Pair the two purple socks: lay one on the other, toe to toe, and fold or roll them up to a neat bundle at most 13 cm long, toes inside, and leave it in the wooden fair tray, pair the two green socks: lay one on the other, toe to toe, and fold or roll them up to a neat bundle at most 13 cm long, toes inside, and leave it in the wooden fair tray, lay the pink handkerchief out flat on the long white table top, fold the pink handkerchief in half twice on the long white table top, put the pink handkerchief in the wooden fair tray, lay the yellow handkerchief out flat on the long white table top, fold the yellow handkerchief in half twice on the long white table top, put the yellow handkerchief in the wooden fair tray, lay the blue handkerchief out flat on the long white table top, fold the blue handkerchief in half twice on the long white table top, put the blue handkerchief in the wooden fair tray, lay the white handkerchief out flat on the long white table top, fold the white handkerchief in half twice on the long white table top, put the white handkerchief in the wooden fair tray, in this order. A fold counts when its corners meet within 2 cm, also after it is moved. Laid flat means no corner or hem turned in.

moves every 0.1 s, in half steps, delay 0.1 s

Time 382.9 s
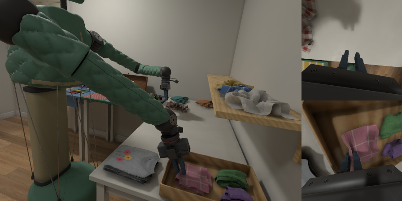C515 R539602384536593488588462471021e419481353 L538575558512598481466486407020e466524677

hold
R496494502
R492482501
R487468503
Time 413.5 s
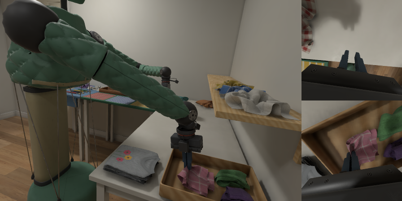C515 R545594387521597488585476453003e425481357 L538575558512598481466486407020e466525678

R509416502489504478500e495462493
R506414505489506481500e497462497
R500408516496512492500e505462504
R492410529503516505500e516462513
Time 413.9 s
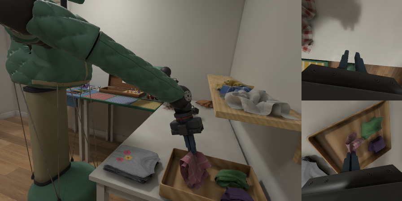C515 R547580388533592481580462453003e422474355 L538575558512598481466486407020e466525678

R485422544507518511500
R479442558508520512500
R480464566510524510500
R483480576511526509500
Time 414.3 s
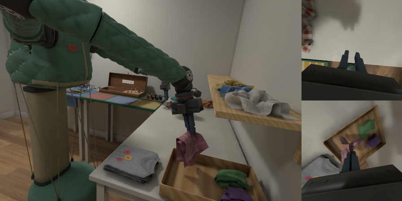C515 R544563398524595481574469440003e424465357 L538575558512598481466486407020e466525677

R483494584511528509500
R483496594511528509500e550504540
R486494604509530508500
R483494610509530508500
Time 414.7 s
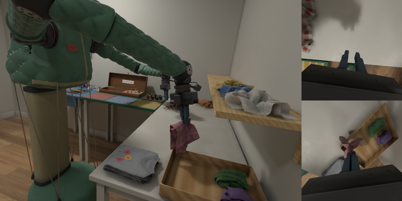C515 R541562416515598484562478424003e432464363 L538575558512598481466486407020e466525677

R485494611511528506500
R482498609512528507500
R481498606511528509500e551516549
R481498600512528507500e551512551
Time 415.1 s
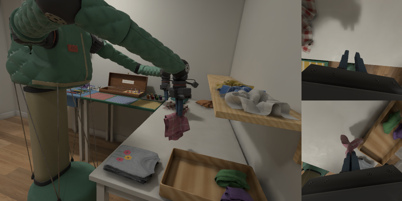C515 R539561440507599489545487412003e441466372 L538575558512598481466486407020e466525677

R481496600513528506500e545516546
R481498597514528501500
R480498602517528501500
R477502602517528501500
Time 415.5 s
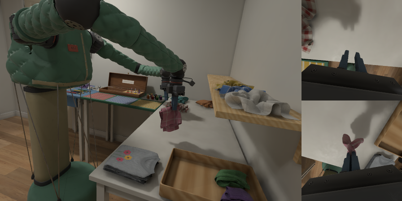C515 R536561458502600496529495404003e446467377 L538575558512598481466486407020e466525677

R478502600517528501500
R478502600517528501500
R478502598517528501500e530530537
R476504594516526500500e526528534
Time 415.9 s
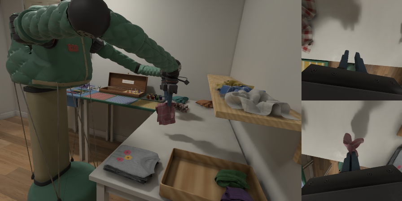C515 R531562483502600509506509401003e453473384 L538575558512598481466486407020e466525677

R477504586516526500500e525528533
R477506579517528501500e518530525
R475504572517528501500
R475508562518526499500
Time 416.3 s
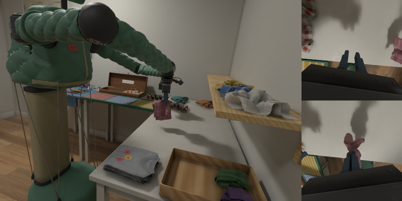C515 R527564499504598518489519402003e456476388 L538575558512598481466486407020e466525677

R475512557520520498500
R474520551522516495500
R478526544523514493500
R482528532525512492500
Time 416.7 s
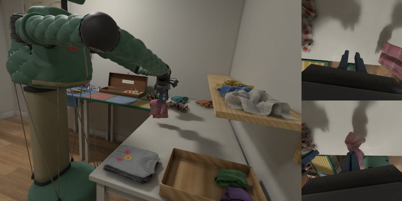C515 R522568513510594532474534410003e455485388 L538575558512598481466486407020e466525677

R487532513525506492500
R489530494523502493500
R489530481523500493500
R487532472525500492500e456558462
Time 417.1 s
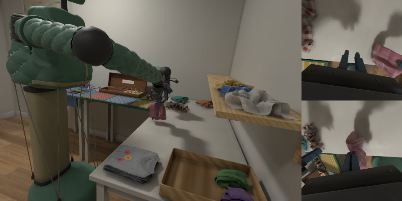C515 R520574515515588546472548417003e451494383 L538575558512598481466486407020e466525677

R485534467523500490500
R484536466522500492500
R483546463521500494500
R484550459521500494500
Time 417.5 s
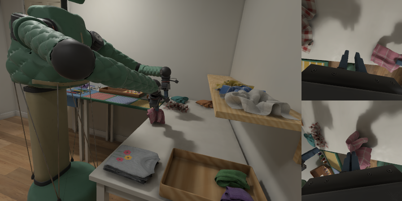C515 R517583508520577561476564427003e437508372 L537575558512598481466486407020e466525677

R484554456519500492500
R482560452518500494500
R482564452515500494500
R484560456511502496500
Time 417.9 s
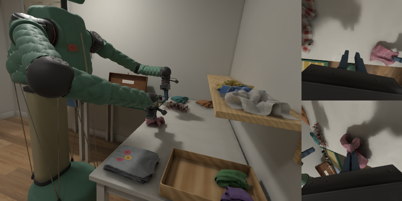C515 R515594500523568569478573435003e427518367 L538575558512598481466486407020e466525677

R487540472
hold
hold
hold
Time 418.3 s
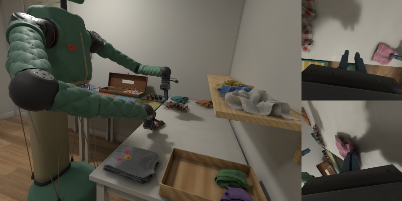C515 R513602494525564572479577439003e420525364 L537575558512598481466486407020e466525677

hold
hold
R499488504493498502500e527480511
R501480511485498506500
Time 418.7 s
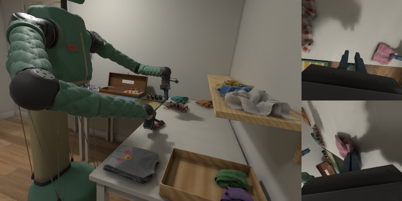C515 R513602494525565572479576439003e420525364 L538575558512598481466486407020e466525677

R503476518479500506500
R503482518478500508500
R503482518478500508500
R503486518478500508500
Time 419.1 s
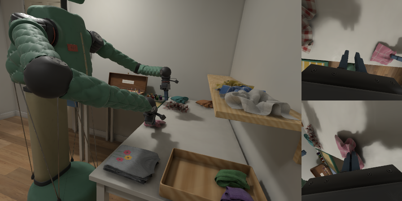C515 R514599497521574564476567430003e430515368 L538576559512598481466486407020e466525677

R504490521475500508500
R504492524472500509500
R507494526470500509500
R509494528468500510500
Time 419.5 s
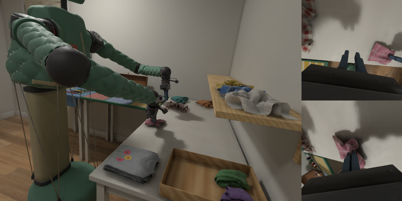C515 R515597502516585550473552419003e440507375 L538575558512598481466486407020e466525677

R508496525468500510500e571462575
R507496523470500509500
R505500519470500509500
R503502515472500509500
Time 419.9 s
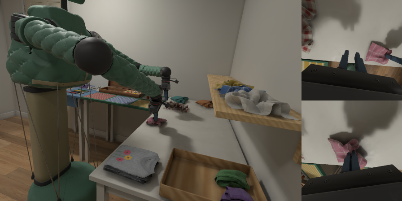C515 R517597507510595530470531410003e454499388 L538576559512598481466486407020e466525677

R503506515475500508500
R502512514477500507500
R501516511477500507500
R501516508478500508500
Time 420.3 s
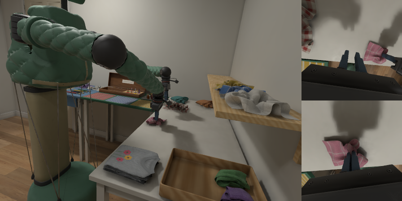C515 R519599511503600509468510406003e464494404 L538575558512598481466486407020e466525677

R500512503485500506500
R500502500
hold
hold
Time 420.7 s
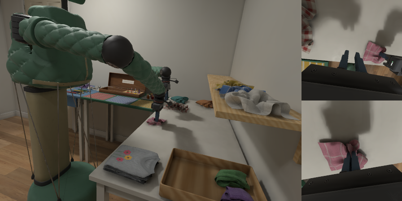C515 R519602512500600501468500405003e466494409 L538575558512598481466486407020e466525677

R493498499 L484500500493490502500
R492498501501500498500 L472504500488480506503
R490496502 L465506502485474506500
R490494500501500498500 L466508501485474506505
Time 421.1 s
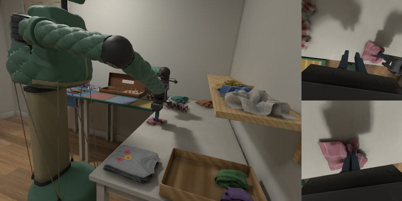C515 R518602512500600501468501405003e466494408 L534576558511597477475480405022e462524681

R490496500503500500500 L466508498485474506500
R490496500503500500500 L465508495484474507500
R489496501 L464508497484474507500
R492496501501500498500 L467510496485474506503
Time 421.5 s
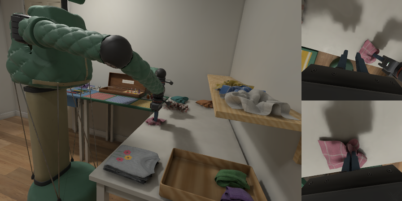C515 R517601512501600503468503405003e465494407 L527579558512594468495469405025e457523685

R492498501503500497500 L467512496483474505500
R490496500 L465510495482474506500
R490496500503500500500 L465510495484474507500
R490496500e502502504 L467512494485476506503
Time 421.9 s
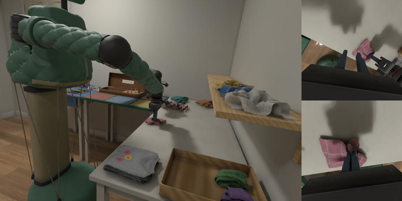C515 R515601513502600504468504405003e465494405 L521581558515590459515458411028e450522690

R489498501503500500500 L468512492484476500500
R489496501 L469512493484474497500
R489498501504500498500 L468514492484474495500
R490498500 L469514491485476493500
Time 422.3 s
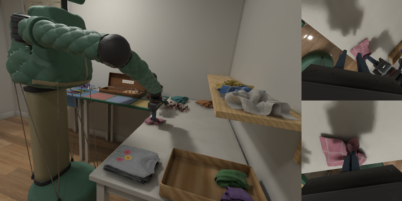C515 R513601513502600506468506405003e464494404 L515585556522585453531448420031e444521694

R489498501503500500500 L468516489485476493500
R489498501503500500500 L468516489483474492503
R489498501504500498500 L468518489482474493500
R489496501 L467518486484476495500e470536499
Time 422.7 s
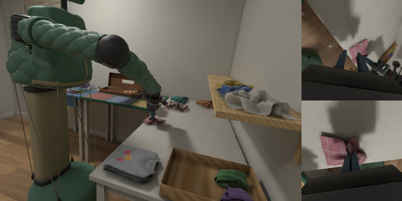C515 R512601513503600508468509406003e463495403 L508589554536578449541438434034e437524696

R489496501504500498500 L467518486485476493500
R490498500 L469518485485476493500
R490498500503500500500 L469518485485476493500
R490496502503500500500 L471516485487478494503e431586480
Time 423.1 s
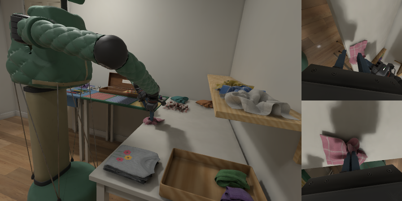C515 R510601514504599511468511406003e462495401 L502593552548570447549429449034e428535695

R490498502 L475514483487482494500e404612466
R492498501501500498500 L479512485488484496500e378634450
R493498499501500498500 L481510492493486497500e364638436
R494498501 L484508495495488496500e362628422
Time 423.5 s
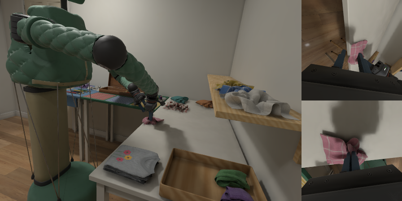C515 R508601514505599512468513406003e462496400 L497596549556564448552423462037e404559687

R494498501503500500500 L487508497495488496500e387598427
L493504499e444548458
Le489516486
hold
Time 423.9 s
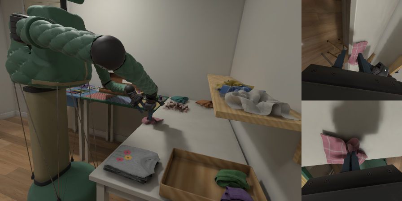C515 R508601514505599514468514406003e461496400 L495598549561562450553422467037e388572677

hold
hold
R494496501500496500500 L497500503500508497500e507492508
R492496501500492500500 L499504507498518496500e506482515
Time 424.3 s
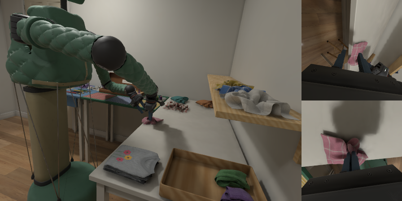C515 R508601514505599513468514406003e461496400 L496598549561562450553422468037e387572677

R490496502498490499500 L501504511499522494500e508476522
R490498502498490499500 L502504510499520494500e517474524
R489498501500490500500 L500506510499520494500e532460534
R490498500500490500500 L501504511499522494500e549444545
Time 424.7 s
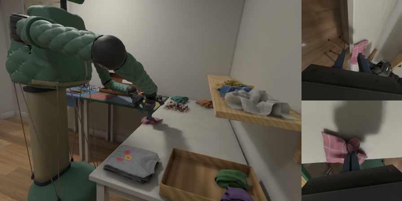C515 R507601515504599513475514404003e462496400 L496599551555559442545420461037e388567682

R490496500500490500500 L500504510499522494500e562432547
R490498502500490500500 L501504508499522494500
R492498501500492500500 L500504510499520494500
R490498500500492500500 L501504511499520494500
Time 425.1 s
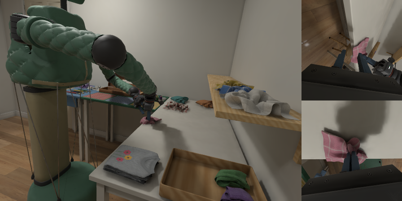C515 R505601516503599513482514403003e462495400 L497601553547557432534418455037e400551693

R493496499 L499500507
hold
hold
hold
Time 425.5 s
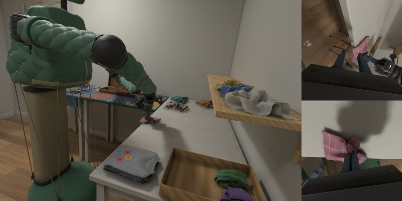C515 R504601516502599513485514402003e462495400 L497602555543556429529417453037e405545696

hold
hold
L497498497
hold
hold
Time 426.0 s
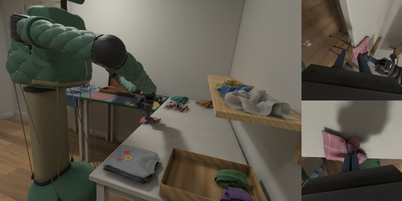C515 R504601516502599513485514402003e462495400 L497602554543556429529417453037e405545696

L498496499
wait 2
R496498499 L502508488495502496500
R493498499 L506518479489502491497
R492498501499498502500 L510520475483500489500
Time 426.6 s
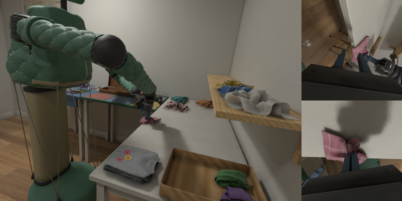C515 R504601516503599513485514402003e462495400 L498603554543554428528416454037e405546696

R493496499 L512516476483500489500
R494496501 L509508479485500490500
L509504479485500490500
L509500479
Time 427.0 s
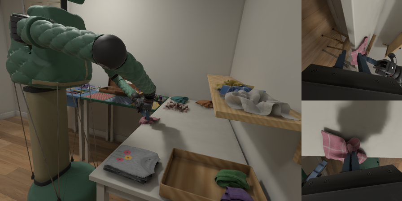C515 R503601516502599513486513402003e462495400 L500607548547541422521409465034e404553691

L509498479497500497500
L508496478
L508496481500500500497e524512486
L508498481500500500497e524510486
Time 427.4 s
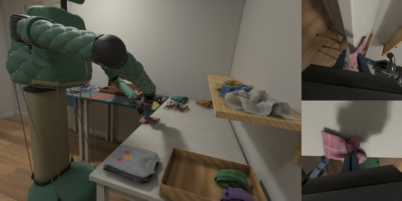C515 R503601516502599513486513402003e462495400 L503607545548538421519407468034e405557688

L507498482e521512486
hold
L498496496
L498496499
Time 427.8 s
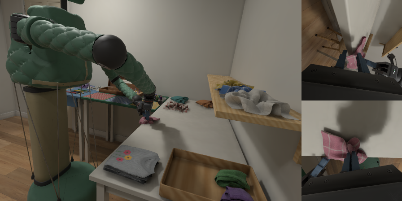C515 R503601516502599513486513402003e462495400 L504607542548538421520407468031e407559686

hold
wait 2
L498496499500500500493
hold
hold
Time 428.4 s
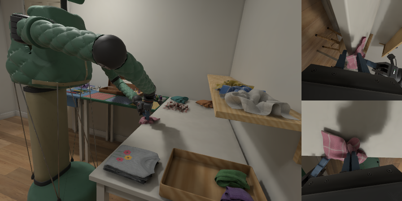C515 R503601516502599513486513402003e462495400 L505607542548538421520407468028e408559686

hold
L497496497501500498492
hold
L500494497498500499497
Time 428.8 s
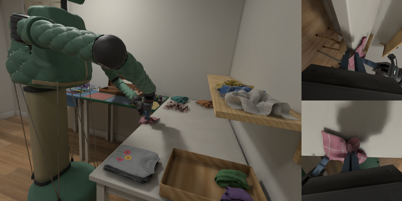C515 R503601516502599513486513402003e462495400 L504607542548539421520408467017e407559686

hold
hold
hold
L500494497500500497494
